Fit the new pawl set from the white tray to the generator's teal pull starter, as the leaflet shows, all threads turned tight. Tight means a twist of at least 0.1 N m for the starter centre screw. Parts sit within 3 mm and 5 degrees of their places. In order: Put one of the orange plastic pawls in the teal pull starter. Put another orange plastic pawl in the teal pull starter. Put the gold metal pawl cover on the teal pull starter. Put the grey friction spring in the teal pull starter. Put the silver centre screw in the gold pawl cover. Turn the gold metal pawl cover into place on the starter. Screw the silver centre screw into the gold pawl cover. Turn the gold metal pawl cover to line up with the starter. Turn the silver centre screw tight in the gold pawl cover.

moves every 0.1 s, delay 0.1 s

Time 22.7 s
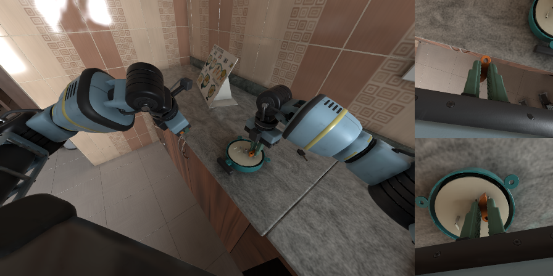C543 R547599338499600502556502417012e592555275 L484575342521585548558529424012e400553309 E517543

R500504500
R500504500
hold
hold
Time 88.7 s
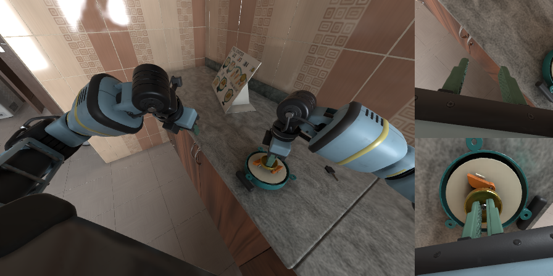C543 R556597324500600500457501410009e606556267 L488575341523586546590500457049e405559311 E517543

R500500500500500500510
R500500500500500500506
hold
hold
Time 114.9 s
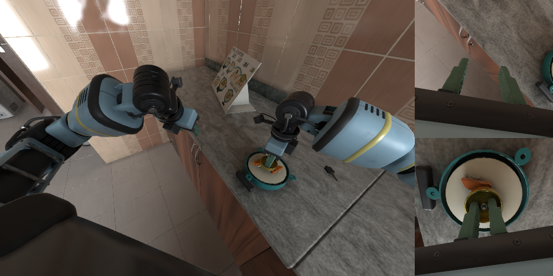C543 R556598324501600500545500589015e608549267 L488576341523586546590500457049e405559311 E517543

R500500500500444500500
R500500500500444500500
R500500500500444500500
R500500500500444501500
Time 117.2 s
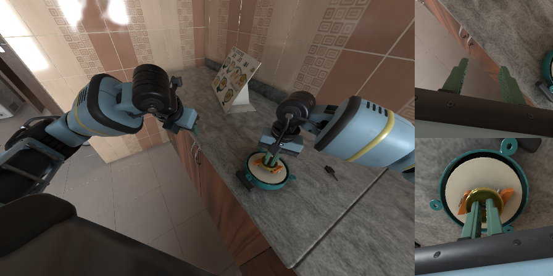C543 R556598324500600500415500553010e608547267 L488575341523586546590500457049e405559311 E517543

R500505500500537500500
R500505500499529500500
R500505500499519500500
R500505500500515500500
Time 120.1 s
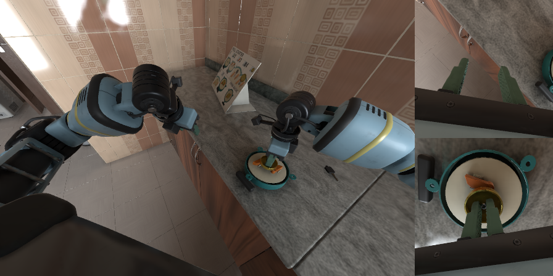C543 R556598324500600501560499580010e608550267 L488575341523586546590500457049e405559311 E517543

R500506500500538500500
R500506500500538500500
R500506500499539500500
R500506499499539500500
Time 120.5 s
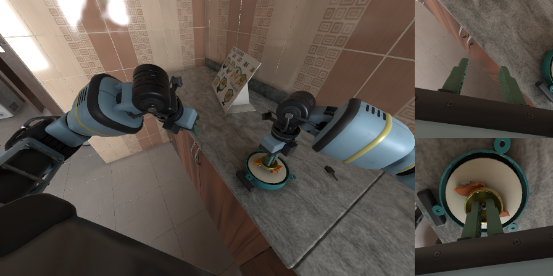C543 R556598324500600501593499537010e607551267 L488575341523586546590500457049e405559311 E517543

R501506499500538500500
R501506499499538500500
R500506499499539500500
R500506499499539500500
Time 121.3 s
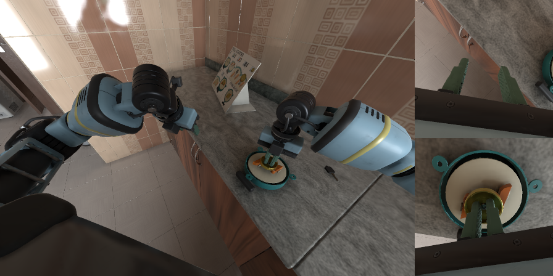C543 R556598324500600501575500434010e607553267 L488575341523586546590500457049e405559311 E517543

R500506499499538500500e500502500
R500506499499536500500
R500506500500523500500
R500506500499510500500
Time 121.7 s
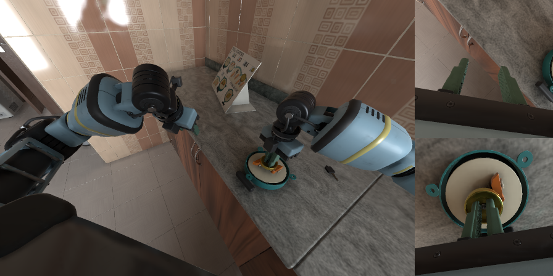C543 R556597324501600501538501407009e607553267 L488575341523586546590500457049e405559311 E517543

hold
hold
R500500501500500500500
hold
hold
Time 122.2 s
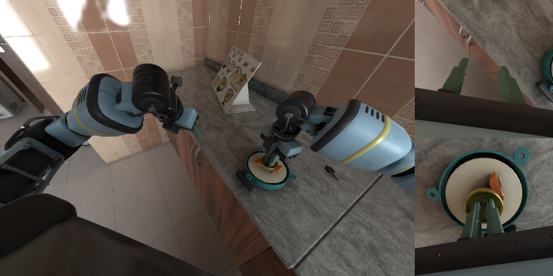C543 R556597324501600501536500407009e607553267 L488575341523586546590500457049e405559311 E517543

hold
R500500500500500500510
R500500500500500500508
hold
hold
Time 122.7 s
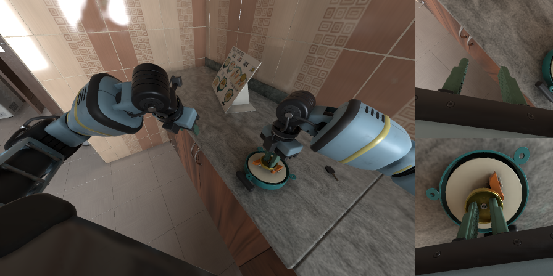C543 R556597324501600501536500407017e607553267 L488575341523586546590500457049e405559311 E517543

hold
R500499500
R500497499
R500491499
R500485500500500500503
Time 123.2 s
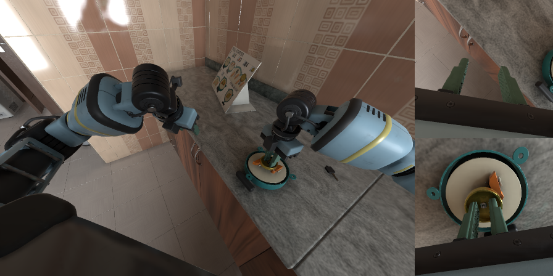C543 R556596324501600501536500407017e607552267 L488575341523586546590500457049e405559311 E517543

R500479501502497500500
R500475502506493500506
R501473502509489499500
R502473502510487498505
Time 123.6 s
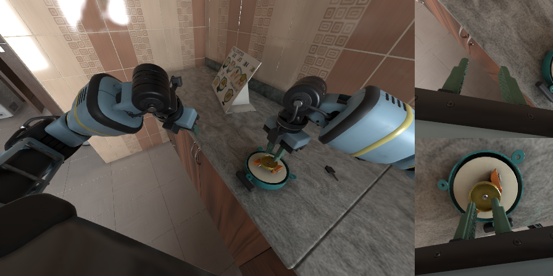C543 R556585325501600508544507411024e609547266 L488575341523586546590500457049e405559311 E517543

R503474501511486497500
R505475499512485496504
R509476496512485496500
R512477494511485496505
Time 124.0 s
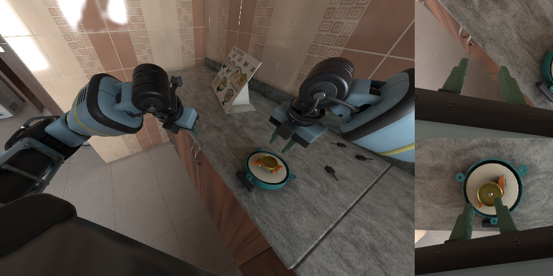C543 R559574324502597526563518425033e614542262 L488575341523586546590500457049e405559311 E517543

R513478493511486495500
R513478492511486494504
R514477492511486493500
R514478492511487493503
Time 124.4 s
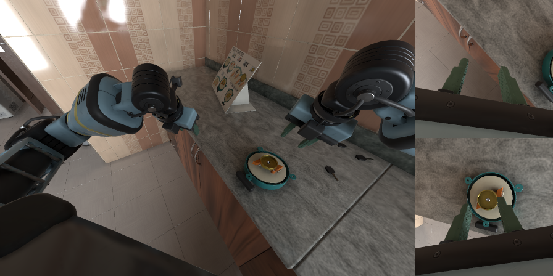C543 R564565321503591542579523444042e622539254 L488575341523586546590500456049e405559311 E517543

R512481493510489494500
R509484494508491495500
R505491497504494496500
hold
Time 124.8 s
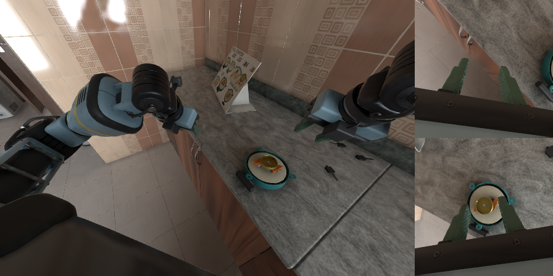C543 R568558318504585553588522458045e626537248 L488575341523586546590500456049e405559311 E517543

R501500500500500500500
hold
R500501500
hold
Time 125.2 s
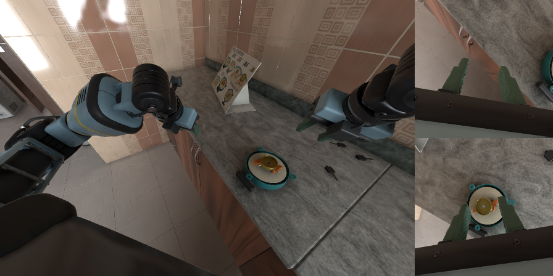C543 R568558318504585553588522458045e626537248 L488575341523586546590500457049e405559311 E517543

hold
R500500500
hold
hold
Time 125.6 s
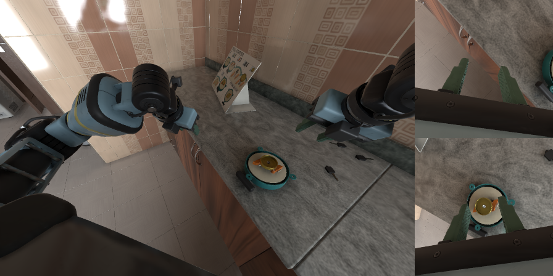C543 R568558318504585553588522458045e626537248 L488575341523586546590500457049e405559311 E517543

hold
hold
hold
hold
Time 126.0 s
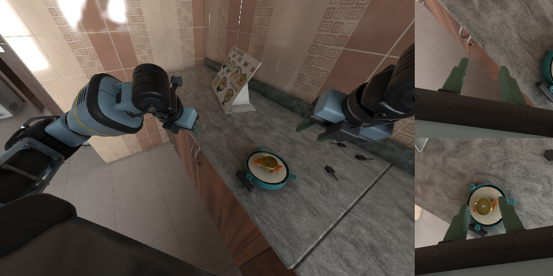C543 R568558318504585553588522458045e626537248 L488575341523586546590500457049e405559311 E517543

done
